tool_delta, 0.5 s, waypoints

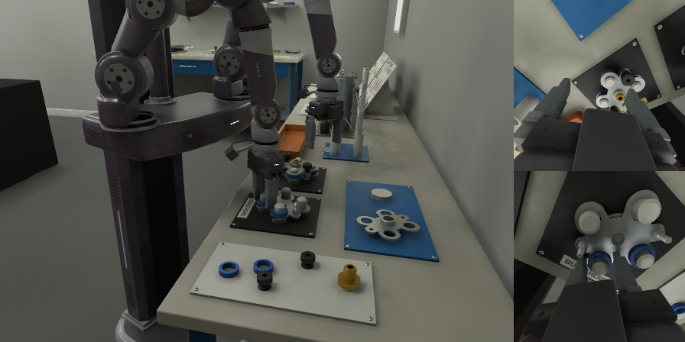R 23 415 853, 0 100 0, 53 0 -85, 46. L 201 330 1067, 0 100 0, -85 0 -53, 94. Base. Camera 447, 0 37 93, 100 -1 0

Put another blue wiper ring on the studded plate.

R485523453500500497504 L500500500500500500500 B500500500
